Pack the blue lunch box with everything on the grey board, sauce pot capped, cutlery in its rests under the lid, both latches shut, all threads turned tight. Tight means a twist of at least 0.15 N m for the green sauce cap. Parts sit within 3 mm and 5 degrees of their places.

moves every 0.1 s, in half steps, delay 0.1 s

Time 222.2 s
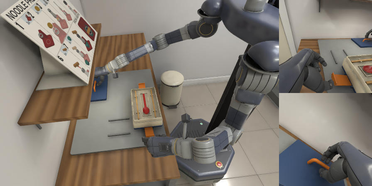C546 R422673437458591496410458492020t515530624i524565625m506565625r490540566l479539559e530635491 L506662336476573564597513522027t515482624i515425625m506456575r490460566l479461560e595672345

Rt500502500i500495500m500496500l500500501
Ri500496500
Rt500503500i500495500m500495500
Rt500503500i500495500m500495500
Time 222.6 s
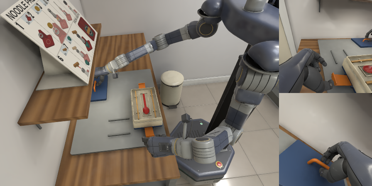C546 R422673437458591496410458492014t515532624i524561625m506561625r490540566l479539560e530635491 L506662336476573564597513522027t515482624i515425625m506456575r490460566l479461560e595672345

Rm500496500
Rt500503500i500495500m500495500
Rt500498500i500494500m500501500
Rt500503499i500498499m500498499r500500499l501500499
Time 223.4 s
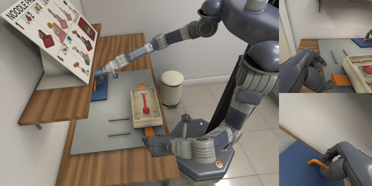C546 R422673437458591496410458492006t515535624i524555625m506556625r490540564l479539558e530635491 L506662336476573564597513522027t515482624i515425625m506456575r490460566l479461560e595672345

Rr500500497
Rr500500497l501500497
Rr500500497
R502488500l500500498 Lt500499500i500501500
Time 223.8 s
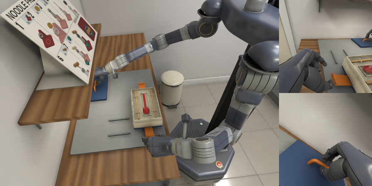C546 R422673437458591496410458492005t515535624i524556625m506556625r490540561l480539555e530635491 L506662336476573564597513522027t515482624i515425625m506456575r490460566l479461560e595672345

R502462500r500501497l500501498e490476511 Lt500494499i500505499m500500498r500500498l500500498
R509436497 Lt500495500i500505500m500500499r500500499l500500499
R524416488 Lt500499500i499500500
R543414474r499501499l500501499 Lt500497500i500503500
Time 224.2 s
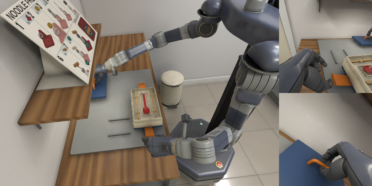C546 R423666437458591496410458492005t515535624i524555625m506556625r491540558l479540552e528631493 L506662336476573564597513522021t515478624i515428625m506456573r490460565l478461559e595672345

R567436458e500490510 Lt500496500i500504500m500500501r500500501l501500501
R585464449e505504505 Lt500496500
R592482444m500494497r500501499l500501499e507514497 Lt500496500i500504500
R594490442e504520488 Lt500496500i500504500
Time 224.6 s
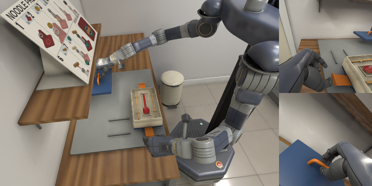C546 R436652429458591496410457492005t515535624i524555625m506556625r490541557l479541552e529630496 L506661336476573564597513522016t515475624i515431625m506457574r490460566l479461560e595672345

R595494440e501520482 Li500504500
R595494440e496516475 Lt500496500i500504500
R595494438e493514470 Lt500496500i500504500
R595494438e488514462 Li500504500
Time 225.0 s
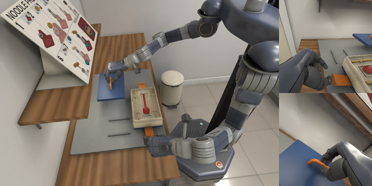C546 R456650416458590496410457492005t515535624i524555625m506556625r490542556l478542551e529634492 L506661336476573564597513522010t515471624i516435625m506457574r490460566l479461560e595672345

R595492440e485512455 Lt500496500i500504500
R595492440e482510447 Lt499496500i500505500
R595494440e479508438 Li500505500
R595494440e481508430 Lt500496500i501505500
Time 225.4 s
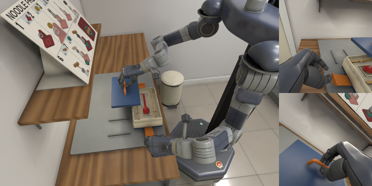C546 R477648403458590496410457492005t515535624i524555625m506556625r490542556l478542551e526636483 L506662336476573564597513522003t515467624i516440625m506457574r490460566l479461560e595671345

R594496442e484506423 Lt500496500i501505500
R583506450e491508432 Lt500496500i500505500
R558520467500498500500 Lt500496500i500505500
R531524481 Lt500496500
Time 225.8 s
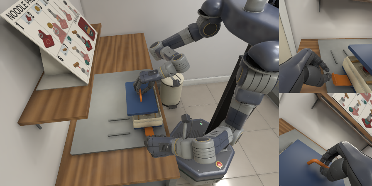C546 R497648390458590496410457492005t515535624i524555625m506556625r490542556l478542551e523638467 L506662335476573564597513522000t515462624i516446626m506457574r490460566l479461560e595672345

R513514494 Lt500496500
Lt500496498i501506498m500500499r500500499l500500499
Lt501495498m500500497r500500497l500500498
Ll500500497
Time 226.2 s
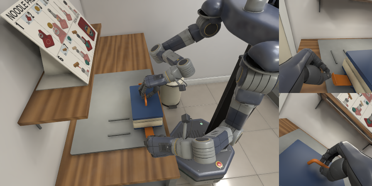C546 R501652388458590496410457491005t515535624i524555625m506556625r490542556l478542551e524640464 L506662336476573564597513522000t515460625i517449626m506457574r490460566l479461560e595672345

Lt500495499i500502499
Lt500495499i500501500r500499499l500500499
R500498502 L502498502t500495499r500499500
Rt502513496i498493497r500501499 Lt500496499i500499500m500500501r500500501l500500501
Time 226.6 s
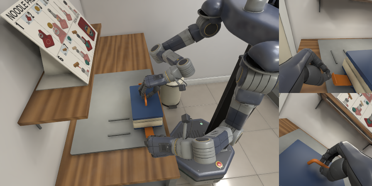C546 R501652388458591496410458491005t515535624i524555625m506556625r490542556l478542551e524640464 L506662336476573564597513522000t515462625i517450625m506457571r490460563l479461557e595672345

R502498502 Lt501494498i501503499r500500501
Li501503499m500500499r500500499l501500500
Lt500496499i501500500m500500499r500500499
Lm500500501r499500500l501500500
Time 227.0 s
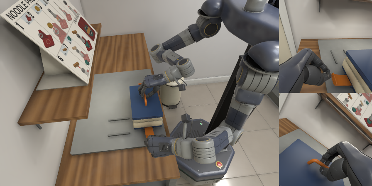C546 R500652388458591496410458491005t515535624i523555625m506556625r490543556l478542551e524640464 L506661336476573564597513522000t515461625i517450625m506456571r490460563l479461557e595672345

Lm500500501r500500501l500500501
Lt500497499i499500500m500500501
R502498502 Li499499500m500500501r500500501
Lt500496499i499501500
R502500502 Lt501494498i501503499m500500499r500500499l500500499
R502508502503502496500 Lm500500497r500499498l500500498
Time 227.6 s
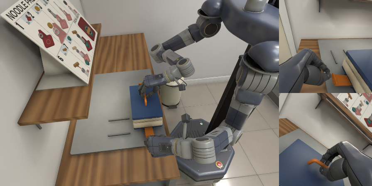C546 R500652388458591496410458491005t515535624i523555625m506556625r490543556l478542551e524640464 L506661336476573564597513522000t515461625i517449626m506457573r490460564l479461558e595672345

R502518500505502493500 Lr500500497
R502522500 Lm500500497r500499498l500499498
R502520500 Lt500496499r500500498
R502510502
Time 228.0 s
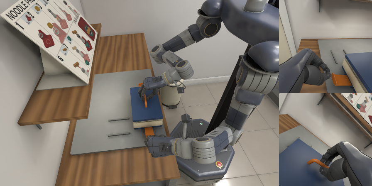C546 R500656388461592498408461491005t515535624i523555625m506556625r490543556l478542551e525641464 L506662336476573564597513522000t515459624i518448626m506457569r490459562l478460556e595672345

Lr500500499
hold
hold
Rt501507498i499497499m500497499 L502514502
Rt500499500i500499500m500499500 L502528502
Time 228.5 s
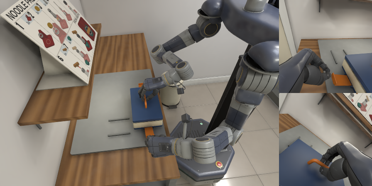C546 R500657388461592498408461491005t515535624i523555625m506556625r490543556l478542551e525642464 L506661336476573564597513522000t515459624i518448626m506457569r490459561l478460555e595672345

R502496502t500498500i500502500m500502500 L502532502
Rt500497500i500503500m500503500 L502528502
R502496500t500497500i500504500m500504500 L502516500
R502492502t500495500i500508500m500507500r500499502l500499501 L502504500t500497498
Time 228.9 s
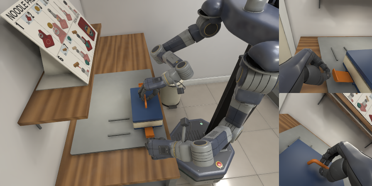C546 R500656388461592498408461491010t515532624i523557625m506557625r490543556l478542551e525641464 L506668336476573564597513521000t515459624i518448626m506457569r490459561l478460555e597672349

R501476506t500496500m500506500r500498506l500498505
R500460514496500497500t500501500i500502500m500502500r500499505l500499504e489484506
R498464540485500494500r500499503l501498504e505498547 Li500503499
R493476572475500490500t500505500i500497500m500496500r500499506l501499505e534520594
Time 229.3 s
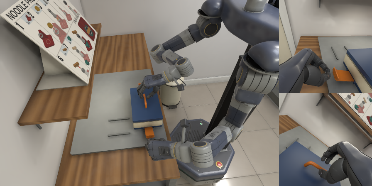C546 R500652389461592497408461491020t515529624i523564625m506564625r490541560l478540554e524640464 L506669336476573564597513522000t515460624i518448626m506457569r490459561l478460555e597672350

R492496588470498487500i500499500m500499500r500499505e566538620
R494514588468498487500t501508498i500497499m500497499r500500502l500501501e593542626
R495520584470498487500t500504500i500495500m500496500r500500501l500500501e613538617
R493518580471498489500i500496500r500500501l500500501e625526605
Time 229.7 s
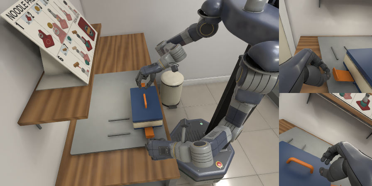C546 R499651405470593477405469498012t515534624i523561625m506561625r490540565l479539559e537646488 L506669336476573564597513522000t515460623i517448626m506457569r490459561l478460555e597672350

R492518578471498489500t499501501i500497501m500496501e619498602
R491520580471496489500t500503500i500496500m500496500e614470599
R491524584471496489500t500504500i500495500m500495500e618460588
R490524586470496487500t500504500i500494500m500495500
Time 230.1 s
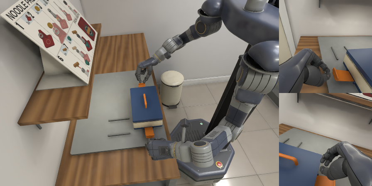C546 R497655421479587456403477501004t515537624i524557626m506556625r490540566l479539560e564647511 L506669336476573564597513522000t515460623i517448626m506457569r490459561l478460555e597672350

R493532584467494489500t500503500m500496500
R494548578469494489500t499500500i500499500m500499500
R495554560479498493500t500506498i499496498m500497498r500500499l500500499
R495550532488500498500t501511496i499494497m500495497r500500497l501500497e509464518
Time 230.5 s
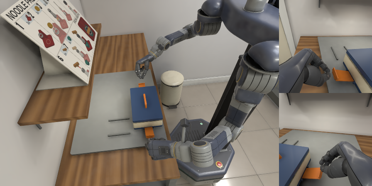C546 R496663439489576437401486501000t515540624i524552626m506551626r490540566l479539560e585633525 L506669336476573564597513522000t515460623i517448626m506457569r490459561l478460555e597672349

R499534508t502515495i498493497m499493497e499490506
R502514498t501505499i499498500m500498500r500500497l501501497e498502500
Rt500502500i499499500r500500497l501500497e498502498
Rt500502499r500500497l500500498
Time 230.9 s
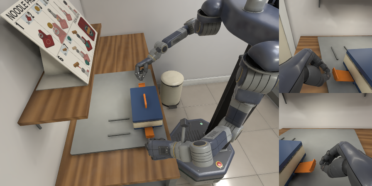C546 R495671443489573433401487502000t515543624i523551625m506550625r490540563l479539557e587629527 L506669336476573564597513522000t515460623i517448626m506457569r490459561l478460555e597672349

Ri500497499r500501498l500501498
Rt500504499l500501500
Rl500501500
R501498496 L502500498
hold
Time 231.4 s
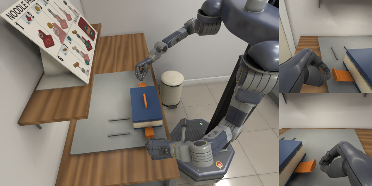C546 R495670443489573433401487502000t515542624i524550625m507550625r491541560l479540555e587629527 L506669336476573564597513522000t515460623i517448626m506457569r490459561l478460555e597672349

Rr499500501l500500501
Ri499498499
hold
Rr500500501
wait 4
R503518496r500500499 L500520502500502502500
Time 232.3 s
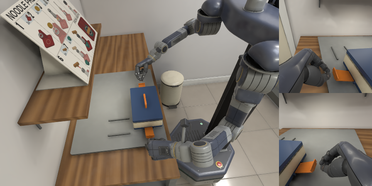C546 R495670442489573433401487502000t515542624i524551625m507550626r490541562l478540556e586629527 L506669336476573564597513522000t515460623i517448626m506457569r490459561l478460555e597672349

R504538488 L499538508
R506534477 L498534524
R506518464 L498520536
R506494464 L498496536
